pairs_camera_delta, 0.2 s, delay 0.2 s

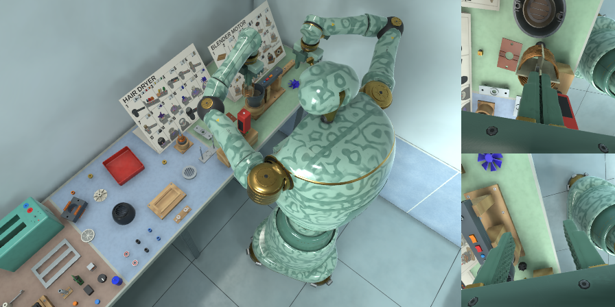R 307 -352 1330, 4 50 86, 73 57 -37, 58. L 72 -292 1292, 3 51 86, 75 56 -36, 1. Base. Camera 2029, -4 -50 -86

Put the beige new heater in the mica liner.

R: position x=+0 y=+0 z=+0 | L: position x=+15 y=-17 z=+16 grip=-1
